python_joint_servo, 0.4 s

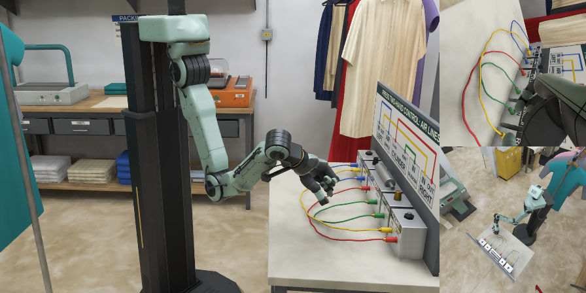R joints 11 18 117 51 -109 -106, 601 63 140, 65 14 -74, -31 95 -9, 26, tips 22 25 129, 22 88 130, 8 52 89, -13 48 80. Torso joints 575. Base. Camera 1097 -962 707, -64 69 -34, 74 67 -2
arm.servo_j([0.186, 0.322, 2.050, 0.886, -1.899, -1.843])
arm.gripper.move(0.026)
arm.move_thumb(0.022, 0.025, 0.129)
arm.move_index(0.022, 0.088, 0.130)
arm.move_middle(0.008, 0.052, 0.089)
arm.move_ring(-0.013, 0.048, 0.080)
torso.move(0.575)
base.move(0.000, 0.000, 0.000)

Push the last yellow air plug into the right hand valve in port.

arm.servo_j([0.215, 0.311, 2.100, 0.909, -1.935, -1.780])
arm.gripper.move(0.027)
arm.move_ring(-0.013, 0.048, 0.079)
